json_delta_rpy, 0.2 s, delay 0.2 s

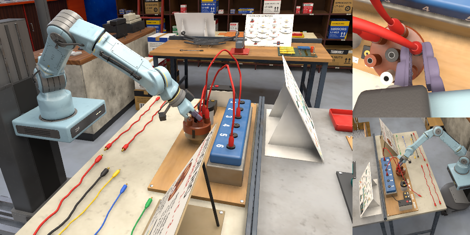R 736 -90 141, 64 29 -71, 43 -90 1, 14. Base. Camera 943 -998 575, -27 86 -43, 96 29 -3

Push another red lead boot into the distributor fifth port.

{"arm": {"position": {"x": -1.1, "y": 0.3, "z": 1.1}, "rotation": {"roll": -0.4, "pitch": -0.1, "yaw": 0.0}, "grip": 0.33}}
